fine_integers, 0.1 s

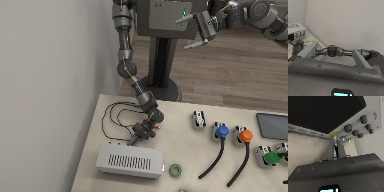R 739 -147 43, 68 -60 -42, -1 -58 81, 13. L 389 49 497, 26 -92 -29, -87 -35 35, 110. Base. Camera 993 -61 963, -53 -4 -85, -10 100 1
73930,-14713,4334,20632,4122,8191,1309,38867,4850,49691,17830,-8900,9915,11000,0,0,0

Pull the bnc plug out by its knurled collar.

73016,-15560,4273,20641,4102,8156,9,38877,4847,49689,17835,-8898,9918,11000,4,0,1
